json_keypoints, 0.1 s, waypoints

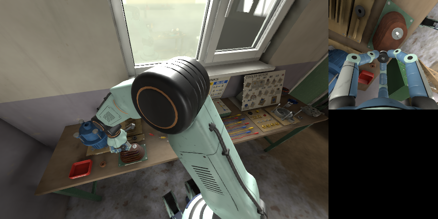R 397 262 846, 1 0 -100, -98 21 -1, 22, tips 0 -19 146, 17 9 147, -16 9 146. Base. Head -26 46. Camera 51 175 1428, 63 -30 -72, -44 -90 0
{"arm": {"points": [395.5, 261.5, 965.8, 417.2, 257.3, 846.0, 376.2, 266.3, 845.6], "thumb": [0.0, -19.0, 145.6], "index": [16.9, 9.1, 146.6], "middle": [-16.2, 9.2, 146.0]}, "base": [0.0, 0.0, 0.000], "head": [-0.451, 0.800]}

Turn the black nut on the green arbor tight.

{"arm": {"points": [396.6, 261.4, 966.6, 407.2, 253.2, 846.6, 386.7, 270.4, 846.6], "thumb": [0.0, -5.0, 139.1], "index": [-4.1, -1.3, 135.1], "middle": [2.3, -1.3, 135.5]}, "base": [0.0, -0.1, 0.000]}
